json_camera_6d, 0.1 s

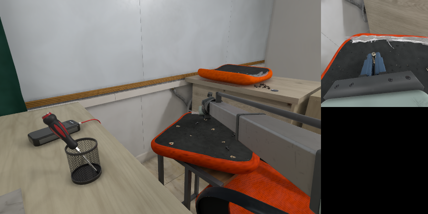R 279 50 1137, 15 29 95, 99 -3 -15, 11. Camera 1133, -2 -94 -34
{"arm": {"position": [0.279, 0.050, 1.137], "rotation": [0.016, -0.957, 0.289, 0.988, -0.029, -0.149], "gripper": 0.011}}

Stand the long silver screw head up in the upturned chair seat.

{"arm": {"position": [0.279, 0.053, 1.138], "rotation": [0.017, -0.957, 0.289, 0.988, -0.027, -0.149], "gripper": 0.000}}
